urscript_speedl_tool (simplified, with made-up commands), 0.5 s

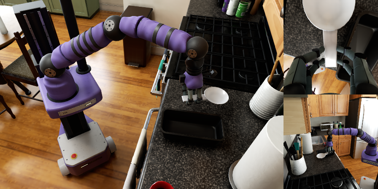R 209 648 606, 9 100 1, 12 0 -99, 27, tips 18 -22 146, 18 22 146, -18 22 146, -18 -22 146. Camera 749, 0 72 69, 100 0 0

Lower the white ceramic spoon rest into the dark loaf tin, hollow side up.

speedl(in_tool([-0.127, 0.150, -0.023, -0.05, 0.00, 0.47]), a=5)
rq_move(229)
set_thumb([0.000, 0.000, 0.000])
set_index([0.000, 0.000, 0.000])
set_middle([0.000, 0.000, 0.000])
set_ring([0.000, 0.000, 0.000])
